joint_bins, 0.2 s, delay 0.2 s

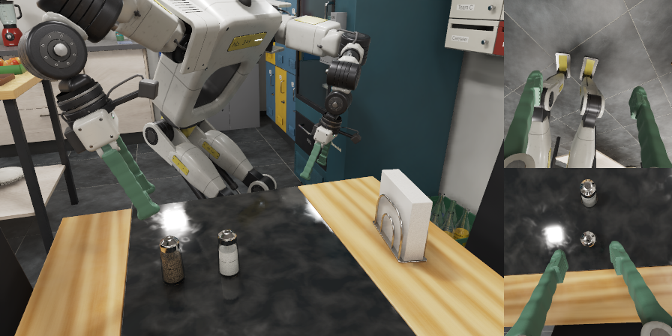R joints 9 117 -5 53 -65 59 22, 472 -801 933, 23 26 -94, 76 -65 1, 62. L joints 117 -7 -97 76 -84 8 172, 458 -52 693, -29 0 -96, 0 -100 1, 124. Torso joints 277. Camera 921 -1183 1222, -49 78 -40, 85 52 -3

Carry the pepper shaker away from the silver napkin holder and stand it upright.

130 128 128 129 127 127 128 127 128 128 128 128 128 128 128 255 128
